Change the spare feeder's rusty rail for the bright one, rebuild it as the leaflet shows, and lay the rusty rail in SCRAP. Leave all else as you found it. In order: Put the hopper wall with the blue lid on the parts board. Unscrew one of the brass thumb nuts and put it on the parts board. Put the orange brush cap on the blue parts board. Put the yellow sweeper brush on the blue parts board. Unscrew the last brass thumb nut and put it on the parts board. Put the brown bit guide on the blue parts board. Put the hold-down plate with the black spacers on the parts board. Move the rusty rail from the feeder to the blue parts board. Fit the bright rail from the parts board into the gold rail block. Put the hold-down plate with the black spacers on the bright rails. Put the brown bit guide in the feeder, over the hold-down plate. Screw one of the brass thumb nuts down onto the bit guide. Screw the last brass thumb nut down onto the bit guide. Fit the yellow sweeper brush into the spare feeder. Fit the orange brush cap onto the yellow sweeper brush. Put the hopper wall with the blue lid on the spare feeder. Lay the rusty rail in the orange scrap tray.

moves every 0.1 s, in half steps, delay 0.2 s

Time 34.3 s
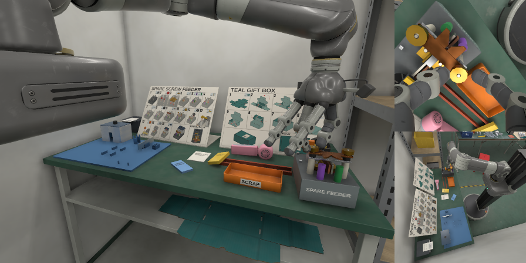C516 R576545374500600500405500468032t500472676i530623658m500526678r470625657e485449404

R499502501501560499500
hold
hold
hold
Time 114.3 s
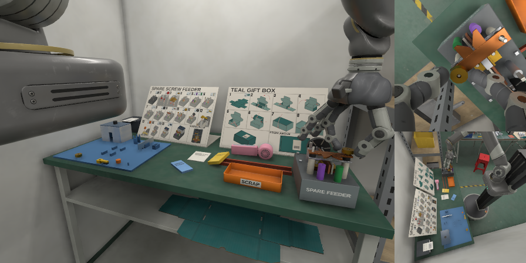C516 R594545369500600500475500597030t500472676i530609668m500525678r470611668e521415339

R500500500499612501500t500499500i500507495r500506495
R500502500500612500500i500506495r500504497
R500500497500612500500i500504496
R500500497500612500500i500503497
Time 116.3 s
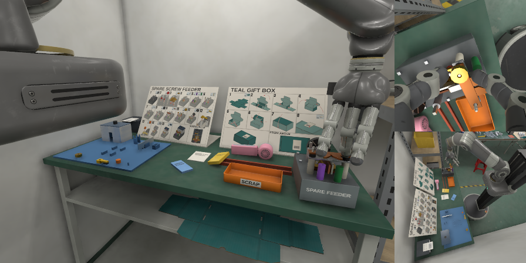C516 R594545368500600500416500446031t500472676i530625657m500526678r470625657e506432383

R500500500500606500500
R500500500500580500500
R500500500499538501500
R500500500
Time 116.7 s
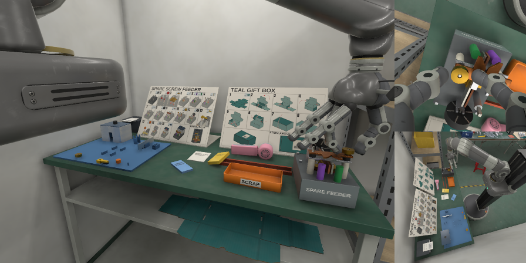C516 R594545368500600501401500517031t500472676i530625657m500526678r470625657e504439388

hold
hold
R500500500500496500500t500505500m500495500
R500500500500494500500
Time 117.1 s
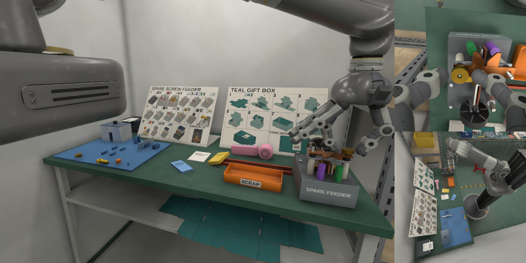C516 R594545368499600500406500533031t500472676i530625657m500526678r470625657e504441389

R500500500501494499500t500505500m500495500
R499500499501494499500t500505500m500495500
R499498499500490500500t500500499m500495500
R500500500500484500500t500504498i500499501m500494498r500498501
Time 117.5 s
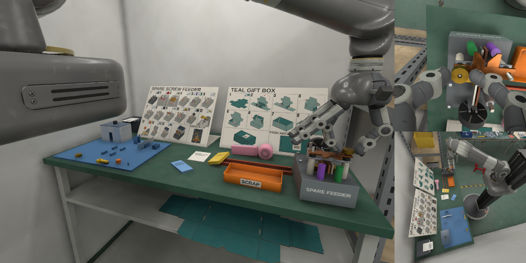C516 R594545368500600500405500530024t500475676i530625657m500522678r470625657e504440389

R500500500499464499500t500509497i500495504m500488495r500494505
R499500499499442499500t500513496i500491507m500483493r500493506
R500498500500418500500i500492507r500492506
R501498499499398501500t500512496i500492506r500492506
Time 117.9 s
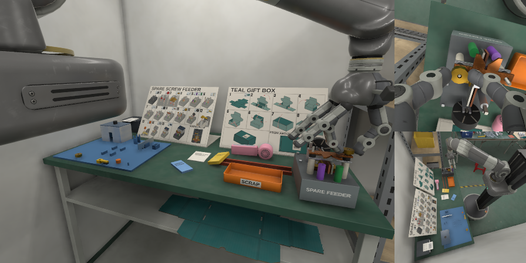C516 R594545368500600500400500508020t500476676i530622660m500519678r470621659e505437387

R500498500500392500500i500492506r500492506
R500498500500392500500i500492506r500492505
R501498499500390500500i500492505r500492505
R501498499500390500500i500493504r500492505
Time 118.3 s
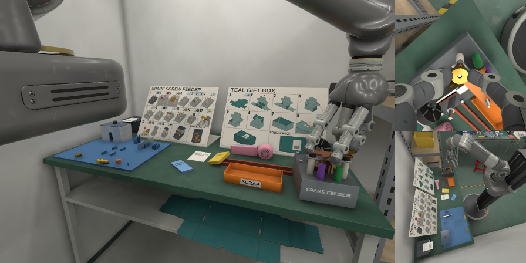C516 R594545368500600500417500444019t500477675i530613666m500519678r470613666e507431382

R500498500500392500500i500497502r500492505
R500498500501392501500i500496502r500492505
R500498500501392501500i500495502r500492504
R500498500500392500500i500497501
